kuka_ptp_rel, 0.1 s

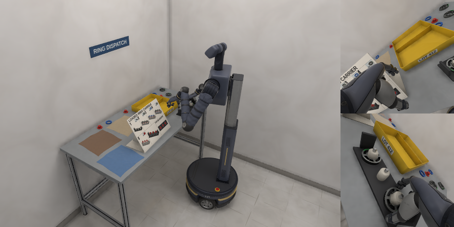R joints -34 22 17 126 39 -60 -18, 324 -323 27, 0 0 -100, 97 26 0, 82, tips 15 -2 125, 24 95 126, 7 95 125, -10 40 61, -21 39 56. L joints 23 19 -47 135 7 -107 44, 401 59 184, 0 0 -100, -98 18 0, 82, tips 15 2 125, 23 -95 126, 6 -96 126, -10 -41 66, -22 -40 59. Torso joints 814. Base. Camera -130 1869 1246, 26 -82 -51, -95 -30 0

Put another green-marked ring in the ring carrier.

R: GRIP(81.9)
R: SET_ring({ring_x 0.0, ring_y 0.0, ring_z 1.6})
R: SET_little({little_x -0.3, little_y -0.3, little_z 1.9})
L: GRIP(82.1)
